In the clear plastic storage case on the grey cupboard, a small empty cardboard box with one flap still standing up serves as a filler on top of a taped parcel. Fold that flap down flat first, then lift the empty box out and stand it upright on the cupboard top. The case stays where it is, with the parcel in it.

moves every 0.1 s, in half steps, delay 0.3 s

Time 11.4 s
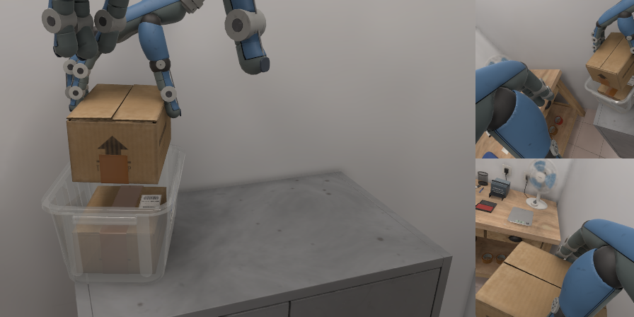C523 R453566477494597478400493495150t526482696i537658700m507657700r478655694e568472431 L486522380500600500591500458154t526517696i537333698m507332700r478331694e531426258

R649496524e546448525
R648498526e545456527
R648502523e544464528
R642518524e538478534
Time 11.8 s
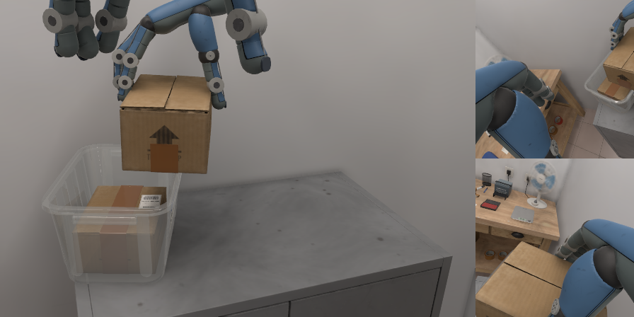C523 R476563481492597478400491495149t526483696i537658700m507657700r478656694e577454430 L486522380500600500591500458154t526517696i537333698m507332700r478331694e531426258

R630540520e527496541
R597574514e507526549
R563604508e489554554
R529624503e472578554
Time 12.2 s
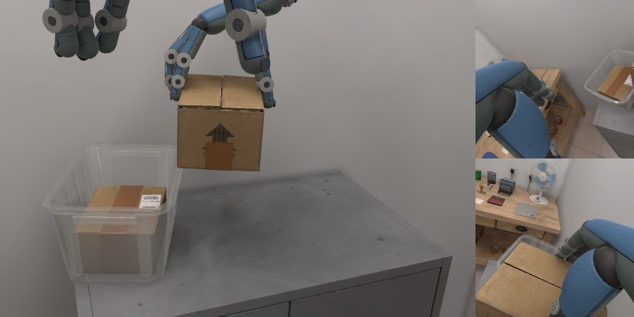C523 R499564485492597478400491495149t526483696i537658700m507657700r478656693e587443433 L486522380500600500591500458154t526517696i537333698m507332700r478331694e531426258

R513632499t501510503e463590552
R504630498e464592548
R505628496
R505622496 L505496493
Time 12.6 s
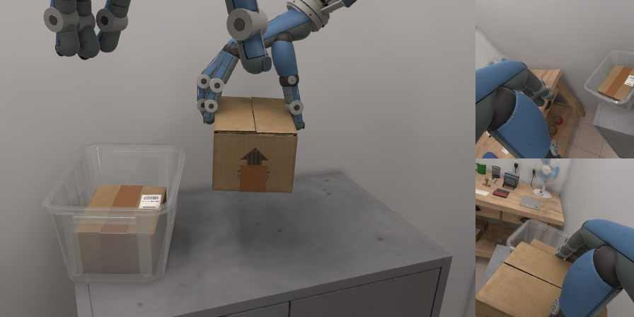C523 R512581488494597477400493495149t526483696i537658700m507657700r478656693e588449442 L486522380500600500591500458154t526517696i537333698m507332700r478331694e530426258

R505614496
R504592498
R502568497
R502536497
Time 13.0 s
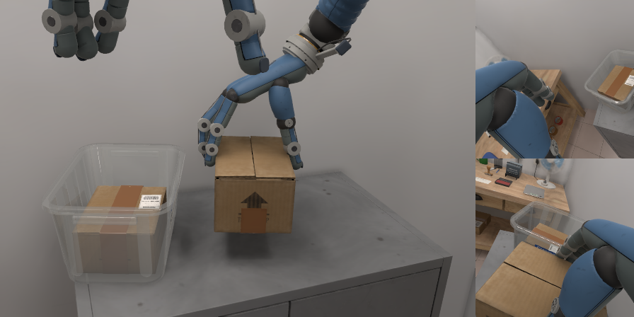C523 R512600488495597476400494494149t527482696i537658700m507657700r478655693e584459448 L486522381500600500591500458154t526517696i537333698m507332700r478331694e531426258

hold
hold
hold
R501496498t499510503r501497501
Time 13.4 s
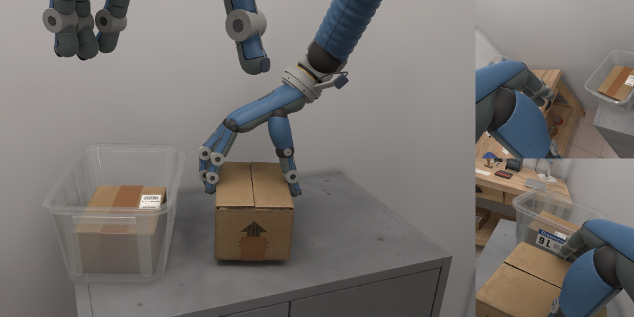C523 R513614488495597476400494494149t527482696i537658700m507657700r478655693e582469452 L486522380500600500591500458154t526517696i537333698m507332700r478331694e531426258

hold
R501500498
R502502497r500499500
R502506497
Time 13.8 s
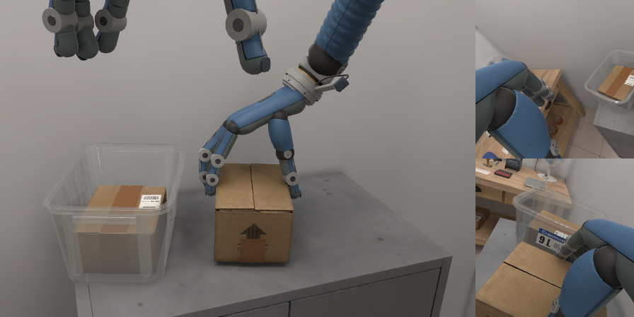C523 R513614488495597477400493494149t527482696i537658700m507657700r478655694e582469452 L486522380500600500591500458154t526517696i537333698m507332700r478331694e531426258

R502510497
R502510497
R502512497
R502512497
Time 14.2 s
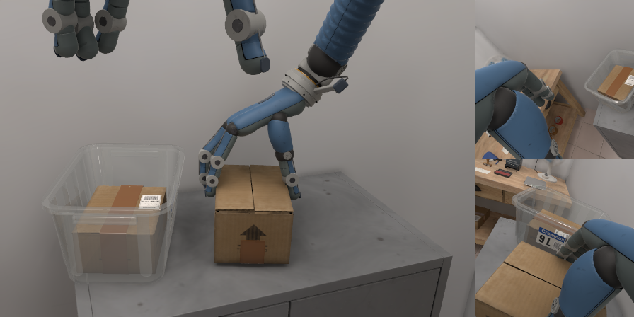C523 R513615488495597477400493494149t527482696i537658700m507657700r478656694e582469452 L486522380500600500591500458154t526517696i537333698m507332700r478331694e531426258

R502496497
hold
hold
hold
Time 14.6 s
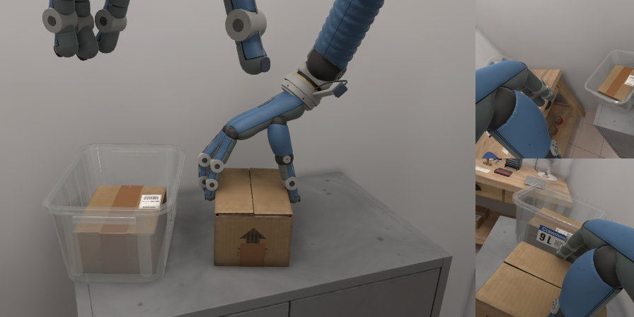C523 R512617488495597477400494494149t527482696i537658700m507657700r478656694e581471453 L486522380500600500591500458154t526517696i537333698m507332700r478331694e531426258

hold
hold
Rt499509502r500498500
Rt499504501i500497500m500499500r500499500
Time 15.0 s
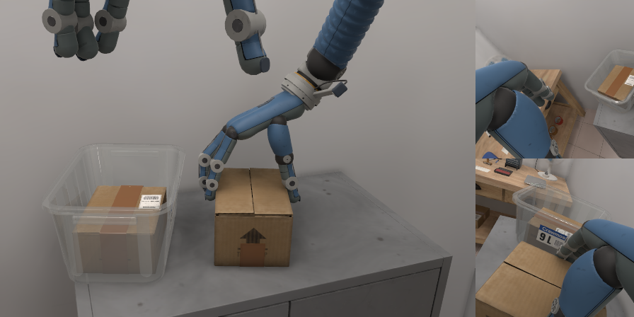C523 R513617488495597477400494494149t527482696i537658700m507657700r478656694e581471452 L486522380500600500591500458154t526517696i537333698m507332700r478331694e530426258

R502498497t500499500i500501500m500501500r500501500
Rt500498499i500502500m500502500r500502500
Rt500497498i500499501m500503500r500504500
R501494496t500495497i500498501m500504500r500504500
Rt500490495i500513496m500514498r500513499
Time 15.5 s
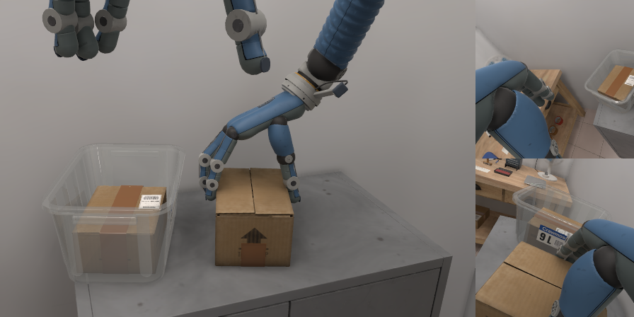C523 R513617488495597477400494495152t526480696i537659700m507657700r478656694e582471453 L486522380500600500591500458154t526517696i537333698m507332700r478331694e531426258

R501490498t500494497i500518494m500514497r500515497
R501486498t500500499i500513495m500510497
R501472498t500504502
R502454497t497502501i500499500r500502499
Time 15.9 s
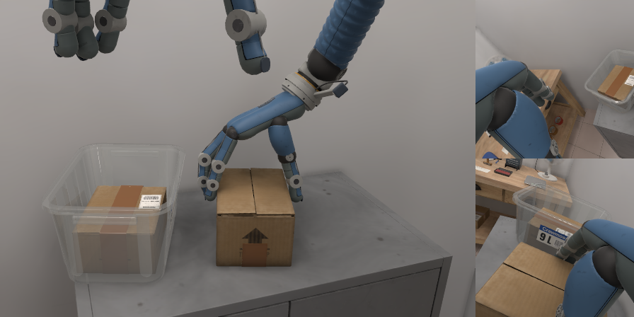C523 R513617488495597477400493495153t527475693i537661700m507664700r478663694e582471452 L486522380500600500591500458154t526517696i537333698m507332700r478331694e531426258

R501424496
R502396494t502500500
R505378489t502501500
R514372480
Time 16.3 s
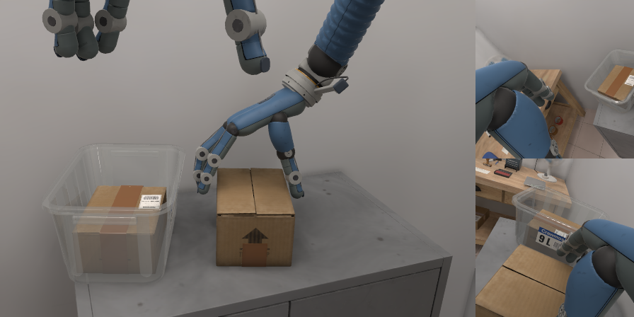C523 R513613488495597477400493495153t525476693i537674695m507674697r478674691e583467451 L486522380500600500591500458154t526517696i537333698m507332700r478331694e531426258

R524378466t500501500
R534388451e526422450
R539406447
R534426451
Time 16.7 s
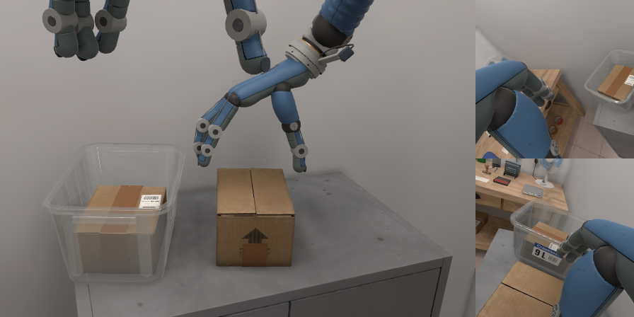C523 R513597487494597478400493495153t526476693i537673695m507674697r478675690e585456446 L486522380500600500591500458154t526517696i537333698m507332700r478331694e531426258

R524454466
hold
hold
hold
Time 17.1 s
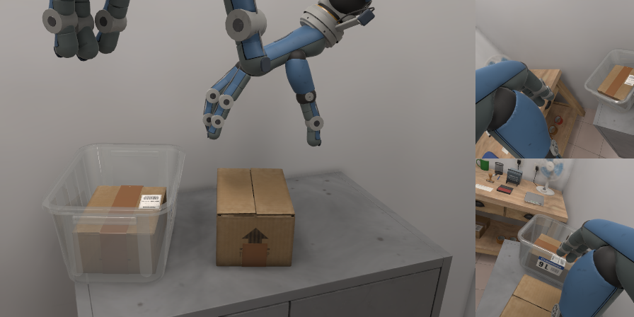C523 R519581480494597479400492495153t526477693i537673695m507674697r478675690e591441437 L486522380500600500591500458154t526517696i537333698m507332700r478331694e530426258

hold
R503494495
hold
hold
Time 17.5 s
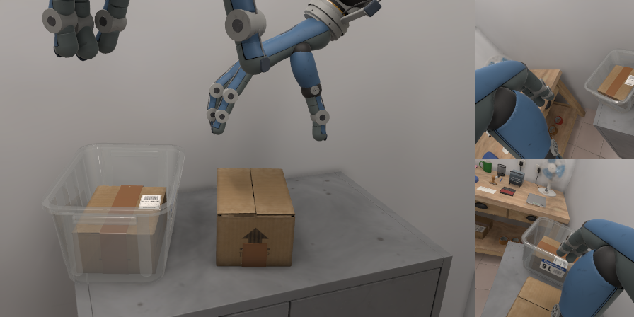C523 R520579478495597478400493495153t526477693i537673695m507674697r478675690e592440435 L486522380500600500591500458154t526517696i537333698m507332700r478331694e530426258

R503494495
R503492492
R503492492
R503492492
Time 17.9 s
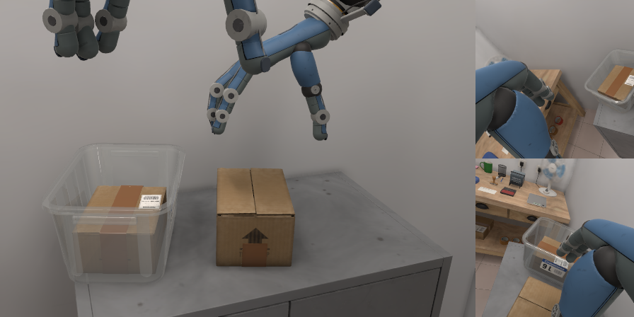C523 R520578478495597477400493495153t526477693i537673695m507674697r478675690e592439435 L486522380500600500591500458154t526517696i537333698m507332700r478331694e531426258

hold
hold
hold
hold
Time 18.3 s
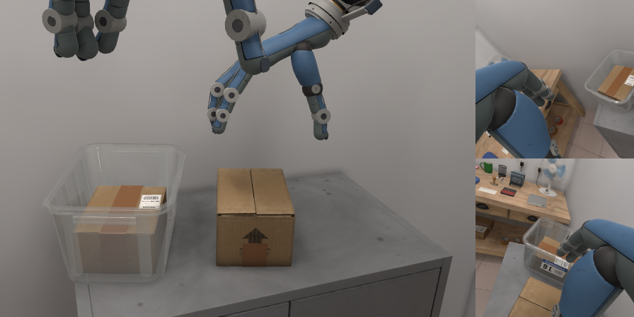C523 R520578477495597477400493495153t526477693i537673695m507674697r478675690e592439434 L486522380500600500591500458154t526517696i537333698m507332700r478331694e530426258

hold
hold
hold
hold
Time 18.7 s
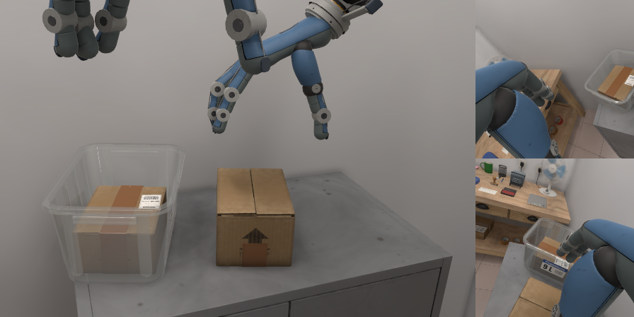C523 R520578477495597477400493495153t526477693i537673695m507674697r478675690e592439434 L486522380500600500591500458154t526517696i537333698m507332700r478331694e530426258

hold
hold
hold
hold
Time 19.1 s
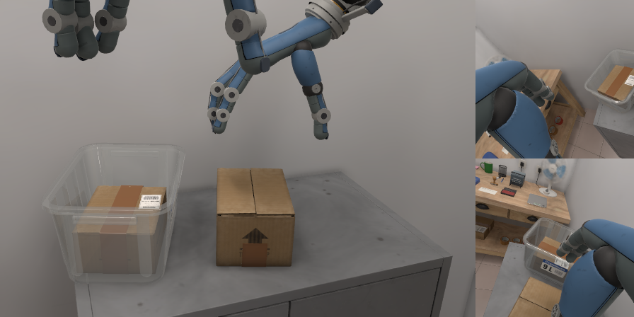C523 R520578477495597477400493495153t526477693i537673695m507674697r478675690e592439434 L486522380500600500591500458154t526517696i537333698m507332700r478331694e530426258

done
